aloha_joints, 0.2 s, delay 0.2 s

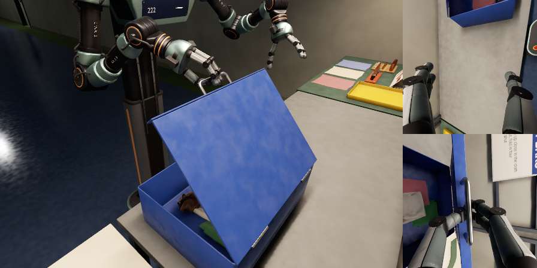R joints -7 14 137 26 -64 3, 524 -192 1247, 84 32 -44, 47 -1 88, 0, tips 0 -5 144, 12 -1 146, -12 0 145. L joints 5 45 123 54 -85 22, 501 298 1195, 45 -26 -85, -88 0 -47, 126, tips 0 75 146, 12 -74 147, -12 -74 147. Torso joints 944. Base. Camera 895 -668 1458, -56 63 -54, 75 66 0
[0.081, 0.787, 2.153, 0.949, -1.490, 0.391, 1.00, 0.000, 0.075, 0.146, 0.012, -0.074, 0.147, -0.012, -0.074, 0.147, -0.128, 0.251, 2.390, 0.448, -1.123, 0.056, 0.00, 0.000, -0.005, 0.144, 0.012, -0.001, 0.146, -0.012, 0.000, 0.145, 0.944, 0.000, 0.000, 0.000]

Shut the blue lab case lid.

[0.069, 0.807, 2.160, 0.959, -1.473, 0.400, 1.00, 0.000, 0.075, 0.145, 0.012, -0.074, 0.147, -0.012, -0.073, 0.147, -0.337, 0.282, 2.431, 0.449, -0.934, 0.026, 0.00, 0.000, 0.014, 0.134, 0.012, -0.015, 0.138, -0.012, -0.011, 0.138, 0.944, 0.000, 0.000, 0.000]
